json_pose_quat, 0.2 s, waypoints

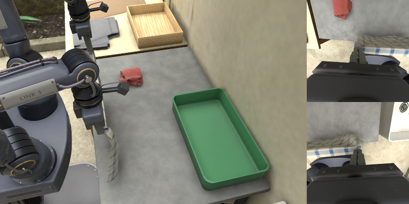R 316 -227 1120, 6 0 -100, 1 -100 0, 3. L 314 177 1121, 6 0 -100, 1 -100 0, 3. Base. Camera 356 -705 1714, 16 67 -73, 97 -23 0
{"right": {"position": [0.316, -0.227, 1.120], "rotation": [0.000, -1.000, -0.003, -0.029], "gripper": 0.003}, "left": {"position": [0.314, 0.177, 1.121], "rotation": [0.001, -0.999, -0.003, -0.032], "gripper": 0.003}, "base": [0.000, 0.000, 0.000]}

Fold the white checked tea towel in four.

{"right": {"position": [0.355, -0.227, 1.096], "rotation": [0.001, -0.999, -0.003, -0.036], "gripper": 0.000}, "left": {"position": [0.352, 0.179, 1.097], "rotation": [0.002, -0.999, -0.003, -0.035], "gripper": 0.006}}
